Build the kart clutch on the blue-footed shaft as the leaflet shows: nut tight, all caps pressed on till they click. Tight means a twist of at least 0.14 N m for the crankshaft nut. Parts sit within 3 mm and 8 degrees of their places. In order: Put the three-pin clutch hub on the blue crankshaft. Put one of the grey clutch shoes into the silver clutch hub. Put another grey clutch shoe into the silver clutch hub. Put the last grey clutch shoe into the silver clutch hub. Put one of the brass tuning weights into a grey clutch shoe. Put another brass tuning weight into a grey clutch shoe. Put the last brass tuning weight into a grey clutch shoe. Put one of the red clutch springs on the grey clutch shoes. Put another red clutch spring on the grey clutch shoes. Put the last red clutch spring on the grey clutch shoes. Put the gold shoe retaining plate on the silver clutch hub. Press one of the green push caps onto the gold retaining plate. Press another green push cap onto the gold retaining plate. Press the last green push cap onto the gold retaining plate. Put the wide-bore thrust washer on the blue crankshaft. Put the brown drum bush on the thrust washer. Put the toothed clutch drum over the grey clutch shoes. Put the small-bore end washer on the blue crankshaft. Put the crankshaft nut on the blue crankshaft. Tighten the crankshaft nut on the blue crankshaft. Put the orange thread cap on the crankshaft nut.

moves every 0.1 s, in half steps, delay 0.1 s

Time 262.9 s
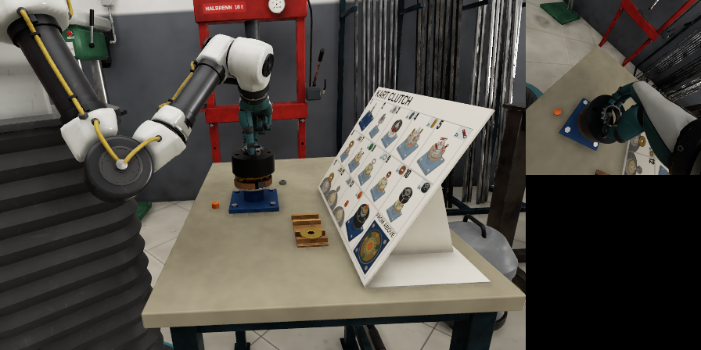C519 R490548441500600500496500600043t514516624i524574625m505576625r490542556l478542551e441538372

R496500502500488500500
R493506502500478500500
R493510502500476500500
R495508503500480500500
R496508502500486500500
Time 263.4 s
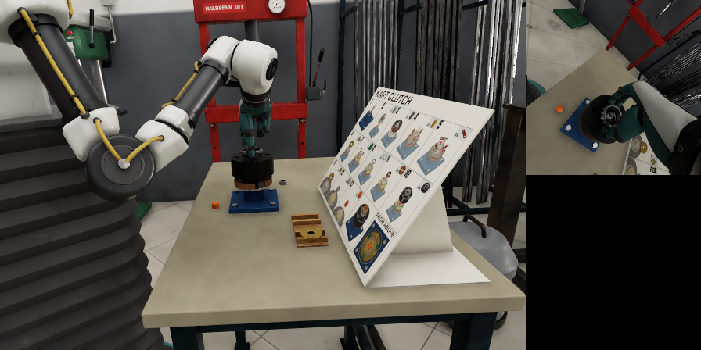C519 R490551441500600500484500599043t514516624i524574625m505576625r490542556l478542551e442537373

R496508502
hold
hold
R499498502
hold
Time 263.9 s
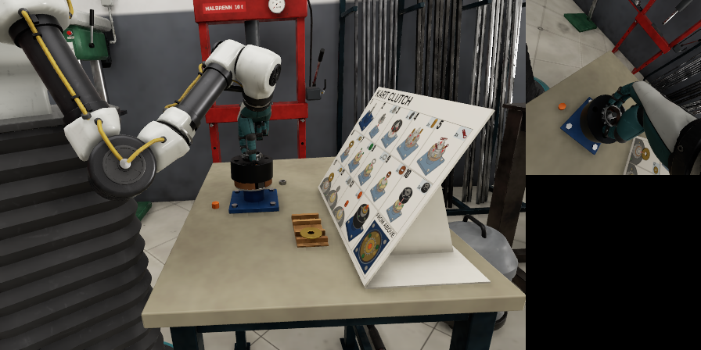C519 R489552441500600500479500598043t514517624i524574626m505576625r490542556l478542551e442538373

R499494502
R497498500
R497508500
R497514500
R497514503
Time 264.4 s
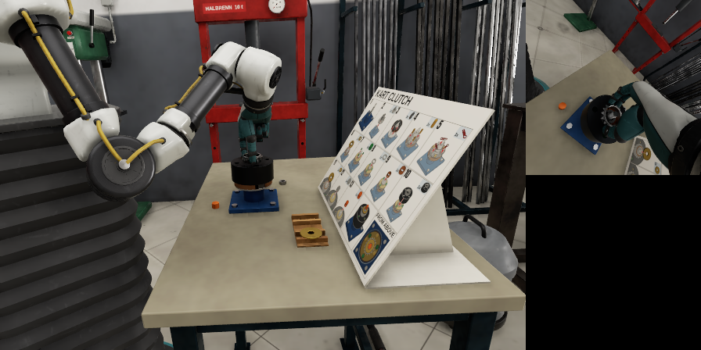C519 R489554441500600500479500598043t514517624i524574625m505576625r490542556l478542551e441538373

R497508503
hold
hold
Rt506543484r500501500
hold
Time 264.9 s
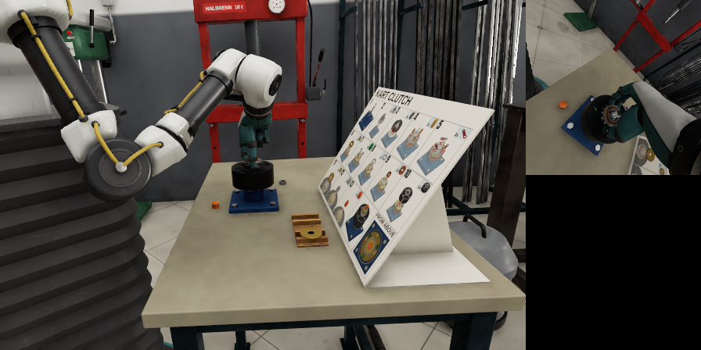C519 R489557441500600500479500598043t514517624i524574625m505576625r490542556l478542551e440539374

R497498500t504533491i498483496m501483495
Rt501512499i499494499m500494499
R497496500t499499500i500501500m500501500r500499500
Rt499497500i500503500m499503500
Rt500496500i500505500m500505500
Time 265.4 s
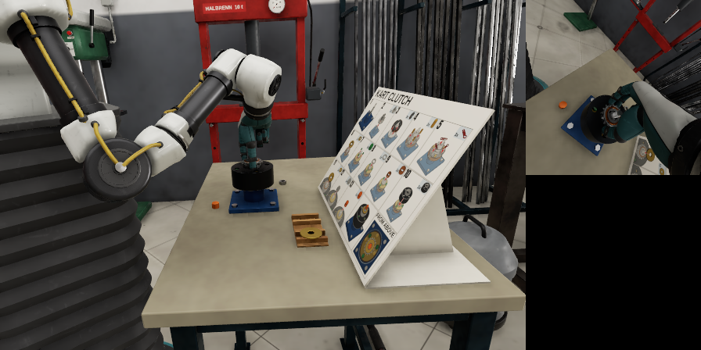C519 R489557441500600500479500598047t514514625i524576626m505578625r490543556l478542551e440539374

Rt501491499i500510499m500511499r500499502l500498503
Rt501494500i500507500m501507500r500498506l501497505
Rt501498500m501501500r500500505l500499503
R499496502r500499503l501499505
R499480502t500502500r500500502
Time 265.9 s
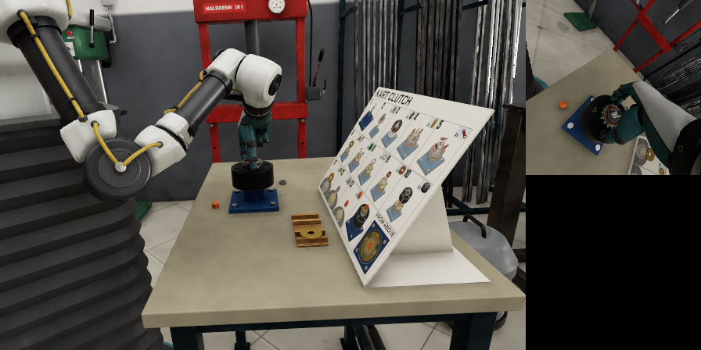C519 R489556441500600500479500598063t515507624i524585626m506586625r490541561l478540555e440539373

R499460502r500500502l501499504
R499446502t500501500r500500502l500500502
R499448502r500500502
R497464503r500500502
Rr500500502
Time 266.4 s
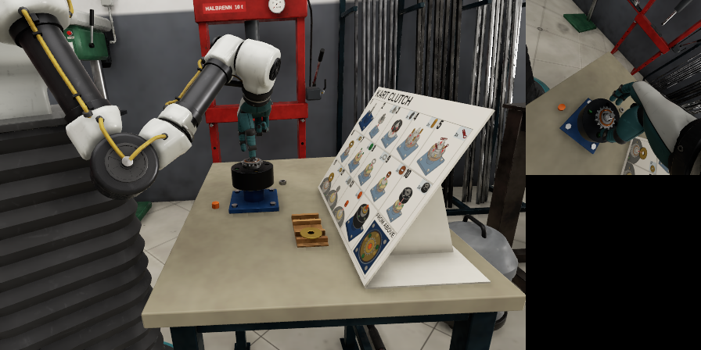C519 R489547441500600500479500598060t515509624i524585626m506584625r490541565l479539559e445536373

hold
hold
hold
Rt500498500i498503500m500495499
Rt500491501i496510501m499479489
Rt500484500i494517500m499466472
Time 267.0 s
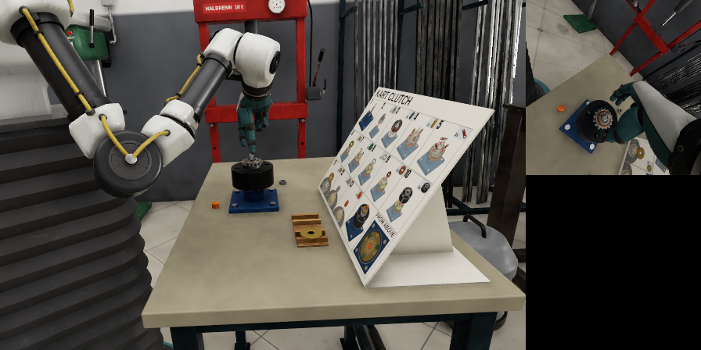C519 R489547441500600500479500598061t515506625i522589626m506576622r490540566l479539560e445536373

Rt500483499i493516498m500468457
Rt500488498
Rm501494483
Rm501498493
Ri500501500m500500495
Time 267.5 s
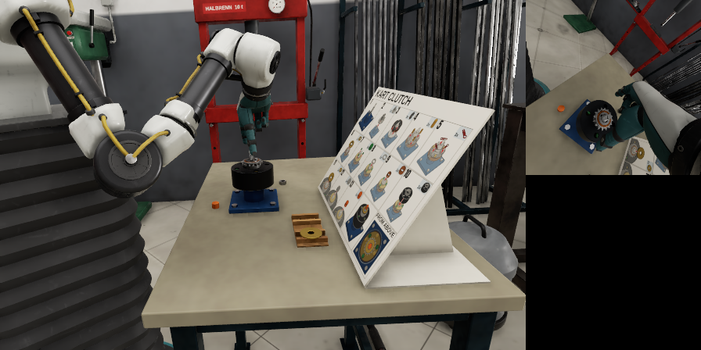C519 R489547441500600500479500598071t515488623i515605624m506543578r490540566l479539560e445536373

hold
R499496502t501504501i500498501
R510490498500506503500t500516501i499488501m500500499
R526480491498514509500t500515500
R545480465498518512500t500512496i500488497
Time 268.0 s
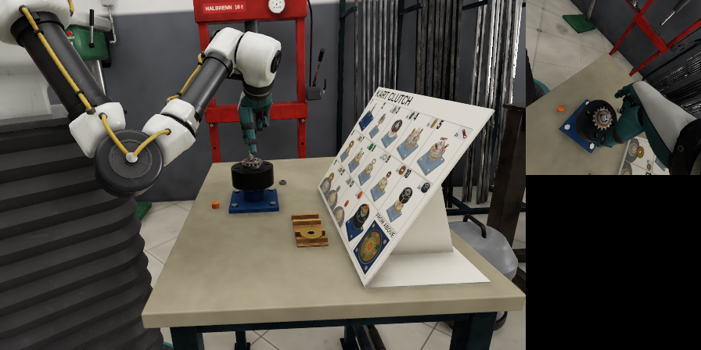C519 R491545440498600500483500599053t515501624i515594625m506544574r490540566l479539560e447534371

R556488434498516512500t500509490i500488488
R562500408499516510500t501510487i501488488
R562506398499516510500t501514497i501489499m500500498r500500499l500500499
R560516401499516510500t499501498i500498495m501500500r500499500l501500500
R551528412499512507500t500499495i500502497m500500501
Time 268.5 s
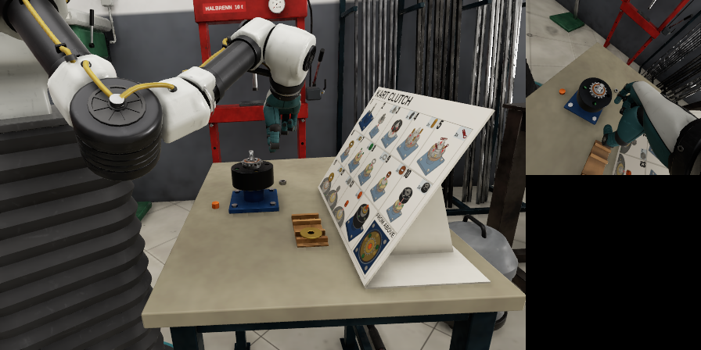C519 R505546420488599500496500600028t516517615i516577616m506544573r490540566l479539559e457513343

R545544422500508506500t500496494i500503493m500500501l500500501
R539556429500506503500
R537566432500506503500t500500499r500501500
R533568433499506504500
R530568436
